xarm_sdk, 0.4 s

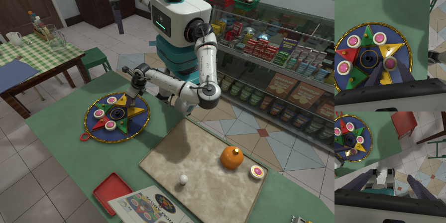R 332 -138 321, 0 0 -100, -17 -99 0, 128. L 430 159 42, 25 -32 -91, -80 -60 0, 51. Base. Camera 568 815 731, -32 -55 -77, -87 49 1
right.set_servo_cartesian([332.3, -138.4, 321.0, -179.9, 0.0, -9.5])
right.set_gripper_position(850)
left.set_servo_cartesian([430.0, 158.9, 42.5, -179.7, -23.9, -52.9])
left.set_gripper_position(338)
base.move(0.0, 0.0, 0.0)

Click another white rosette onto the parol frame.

right.set_servo_cartesian([331.9, -138.4, 321.0, -179.9, 0.0, -9.5])
left.set_servo_cartesian([430.1, 158.9, 44.5, -180.2, -23.9, -52.7])
left.set_gripper_position(437)
base.move(0.0, 0.1, 0.0)
